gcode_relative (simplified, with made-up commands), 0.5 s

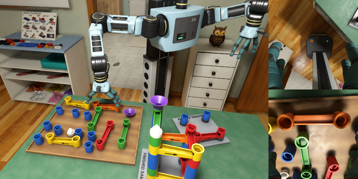R 152 -574 82, 0 1 -100, 67 74 1, 112, tips 18 -80 122, 19 80 123, -19 80 122, -19 -80 122. L 423 102 305, 0 0 -100, 0 -100 0, 112, tips 19 66 131, 19 -66 131, -19 -66 131, -19 66 131. Base. Camera 867 -847 661, -70 45 -55, 54 84 1

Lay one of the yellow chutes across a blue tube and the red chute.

T1 G91 G1 X-79.7 Y-59.1 Z-2.4 A-0.1 B-0.1 C-4.0 S111.7
